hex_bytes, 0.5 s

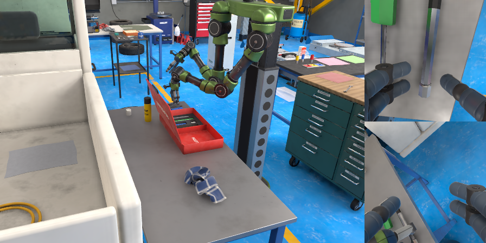R -87 665 2229, -63 76 -14, 16 30 94, 56, tips 0 -38 145, 12 36 147, -12 36 147. L -41 845 2083, 0 100 0, -38 0 93, 33, tips 0 26 145, 12 -25 146, -12 -25 146. Base. Camera 1703, 1 44 90, 100 -2 0

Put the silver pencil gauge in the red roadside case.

8008008008008008008D28008008008008008008008008008017FE8B58057FA81CB7F800800800800800800800800800800800800
